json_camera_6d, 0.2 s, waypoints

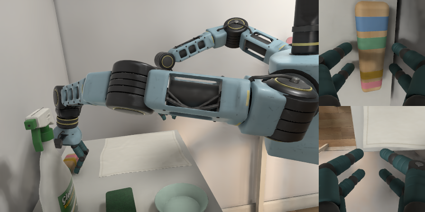R 37 36 981, 8 95 30, -99 10 -8, 23, tips 19 -20 131, 19 19 131, -19 19 131, -19 -19 131. L -289 183 741, -14 95 28, -99 -12 -9, 57, tips 19 37 131, 19 -37 131, -19 -37 131, -19 37 131. Base. Camera 399, -7 -95 -29
{"right": {"position": [0.037, 0.036, 0.981], "rotation": [0.105, 0.288, -0.952, -0.992, 0.103, -0.078], "gripper": 0.023, "thumb": [0.019, -0.020, 0.131], "index": [0.019, 0.019, 0.131], "middle": [-0.019, 0.019, 0.131], "ring": [-0.019, -0.019, 0.131]}, "left": {"position": [-0.289, 0.183, 0.741], "rotation": [0.049, 0.291, -0.955, -0.989, -0.117, -0.086], "gripper": 0.057, "thumb": [0.019, 0.037, 0.131], "index": [0.019, -0.037, 0.131], "middle": [-0.019, -0.037, 0.131], "ring": [-0.019, 0.037, 0.131]}, "base": [0.000, 0.000, 0.000]}

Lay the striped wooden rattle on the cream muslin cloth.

{"right": {"position": [0.037, 0.036, 0.981], "rotation": [0.105, 0.288, -0.952, -0.992, 0.103, -0.078], "gripper": 0.022, "thumb": [0.019, -0.019, 0.131], "index": [0.019, 0.020, 0.131], "middle": [-0.019, 0.020, 0.131], "ring": [-0.019, -0.020, 0.131]}, "left": {"position": [-0.288, 0.183, 0.741], "rotation": [0.049, 0.291, -0.955, -0.989, -0.117, -0.087], "gripper": 0.058, "thumb": [0.019, 0.037, 0.131], "index": [0.019, -0.037, 0.131], "middle": [-0.019, -0.037, 0.131], "ring": [-0.019, 0.037, 0.131]}, "base": [0.000, 0.000, 0.000]}
